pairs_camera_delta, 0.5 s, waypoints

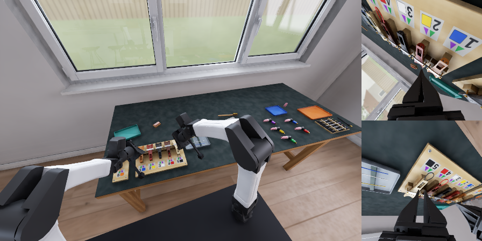R -4 167 740, -43 43 79, -73 36 -58, 12. L -216 185 726, 21 -10 97, -70 67 22, 0. Camera 710, 0 -72 -69

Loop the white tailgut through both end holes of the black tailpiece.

R: position x=+93 y=-31 z=+61 rotation rx=+19.3 ry=-23.4 rz=-29.9 | L: position x=+0 y=+0 z=+0 rotation rx=-0.1 ry=+0.0 rz=+0.0
